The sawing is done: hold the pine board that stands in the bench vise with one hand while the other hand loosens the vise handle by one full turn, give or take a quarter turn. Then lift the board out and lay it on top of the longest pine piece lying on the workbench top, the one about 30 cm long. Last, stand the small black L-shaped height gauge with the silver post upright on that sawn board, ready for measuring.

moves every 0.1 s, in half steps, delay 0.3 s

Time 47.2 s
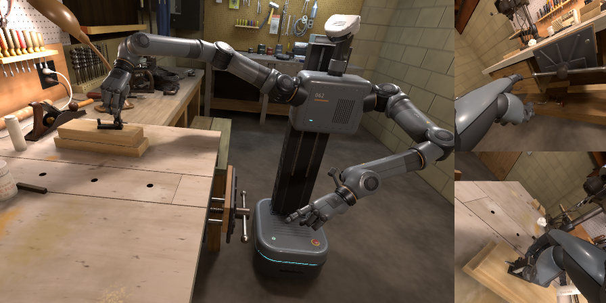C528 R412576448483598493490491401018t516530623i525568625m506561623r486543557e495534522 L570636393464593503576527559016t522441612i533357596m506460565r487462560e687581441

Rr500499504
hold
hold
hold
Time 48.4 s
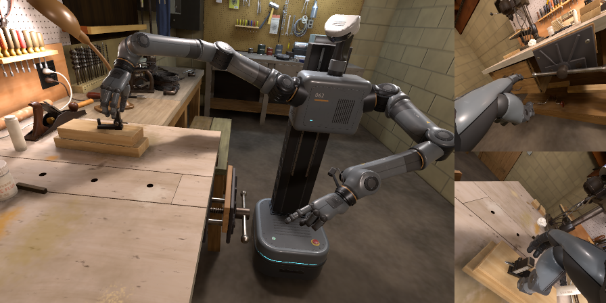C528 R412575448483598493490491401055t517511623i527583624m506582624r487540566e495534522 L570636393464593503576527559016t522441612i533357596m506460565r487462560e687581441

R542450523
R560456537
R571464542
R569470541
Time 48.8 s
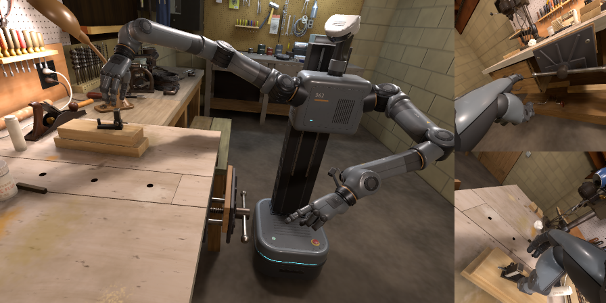C528 R414563449483598493490491401055t517511623i527583624m506582624r487540566e496532523 L570636393464593503576527559016t522441612i533357596m506460565r487462560e687581441

R559476534e536484562
R541486522e519502544
R518494509
hold
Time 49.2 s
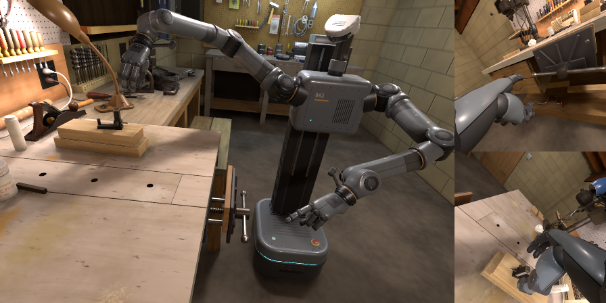C528 R428555458482598493490491401055t517511623i527583624m506582624r487540566e506522539 L570636394464593503576528559016t522441612i533357596m506460565r487462560e687581441

hold
hold
hold
hold
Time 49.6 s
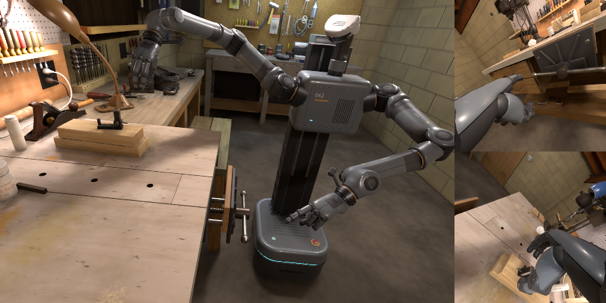C528 R434553461482598493490491401055t517511623i527583624m506582624r487540566e508523545 L570636393464593503576527559016t522441612i533357596m506460565r487462560e687581441

hold
hold
hold
hold
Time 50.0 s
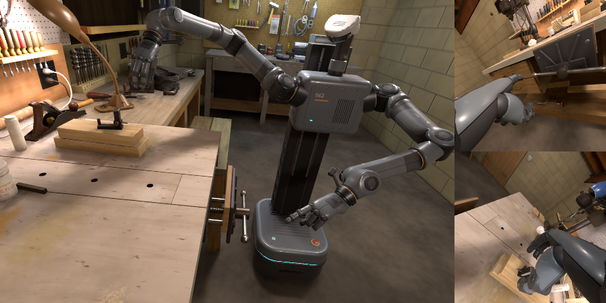C528 R434553461483598493490491401055t517511623i527583624m506582624r487540566e508523545 L570636393464593503576528559016t522441612i533357596m506460565r487462560e687581441

hold
hold
hold
hold
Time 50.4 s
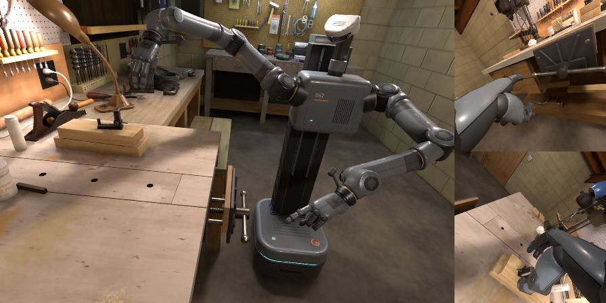C528 R434553461483598493490491401055t517511623i527583624m506582624r487540566e508523545 L570636393464593503576527559016t522441612i533357596m506460565r487462560e687581441

done
